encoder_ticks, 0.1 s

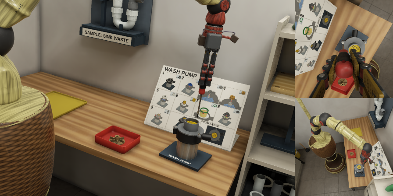R joints 46 35 20 60 0 66 -159, 540 -527 321, 0 1 -100, -93 -38 0, 30. Torso joints 309. Base. Camera -635 -738 666, 88 32 -36, 38 -92 11
2573,2450,2270,2727,2051,2794,244,30,309,0,0,2048

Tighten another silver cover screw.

2573,2456,2278,2732,2051,2775,245,21,309,0,0,2048
